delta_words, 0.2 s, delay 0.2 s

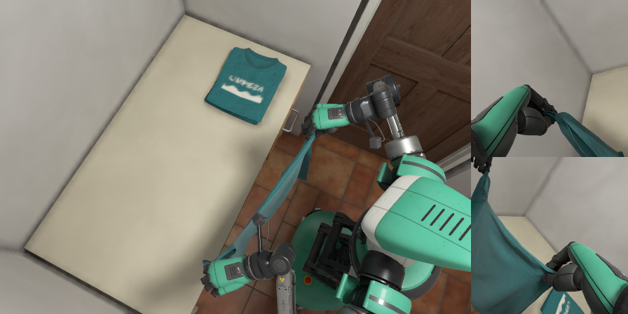R 239 921 420, -24 97 -1, -97 -24 2, 0, tips 14 42 125, 21 53 126, 6 52 126, -12 47 121, -28 49 110. L -49 940 31, -37 92 -10, 90 38 22, 0, tips 17 -47 122, 23 -55 127, 3 -46 125, -13 -47 122, -28 -49 109. Base. Camera 2187, 2 93 35, 100 -2 0

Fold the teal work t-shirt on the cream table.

R left 2 away 1 tipaway 0t506539478i498477489m499488494r500500500l500501500 L left 1 away 1 tipaway 0t503470482i495529486m502509495r500499500l500500500 B547500501
